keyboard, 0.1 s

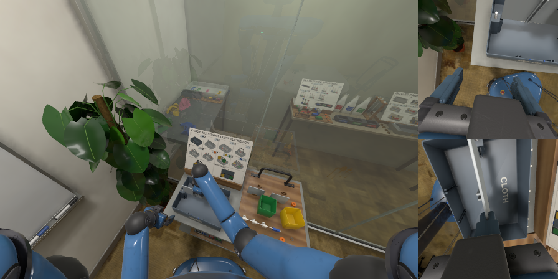R -42 772 346, 1 100 0, 35 0 94, 3. L -230 756 234, 9 90 42, 92 9 -39, 94. Base. Camera 994, 0 71 71, 100 0 0

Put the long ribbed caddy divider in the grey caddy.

R> f1 x3
